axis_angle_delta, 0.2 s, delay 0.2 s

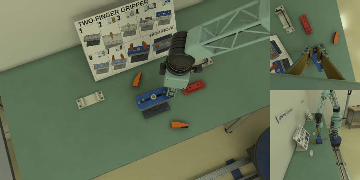R 800 276 101, 1 0 -100, -40 92 0, 18. Base. Camera 680 740 1244, 20 -31 -93, -85 -52 -1

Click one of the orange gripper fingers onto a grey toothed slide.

position: -0.1 0.1 0.3; rotation: -0.02 0.07 1.00 0.5; gripper: 1.8
base: 0.0 0.0 0.0
